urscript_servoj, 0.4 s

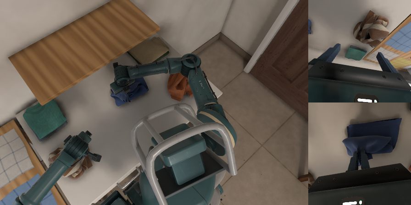R joints 85 33 -86 95 76 -88 68, 520 -136 872, 19 -3 -98, -11 -99 1, 9. L joints 112 56 -94 134 -96 90 -94, 394 197 988, 41 6 -91, -14 99 0, 110. Torso joints 316. Base. Camera 7 129 1891, 31 -30 -90, -68 -73 1
servoj([1.4845, 0.5801, -1.4997, 1.6526, 1.3182, -1.5373, 1.1805]) # right
rq_move(234) # right
servoj([1.9578, 0.9738, -1.6416, 2.3390, -1.6707, 1.5715, -1.6474]) # left
rq_move(0) # left
set_torso([0.316])
set_base([0.000, 0.000, 0.0000])

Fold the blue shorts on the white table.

servoj([1.4574, 0.5429, -1.4973, 1.5387, 1.3644, -1.5382, 1.1074]) # right
rq_move(243) # right
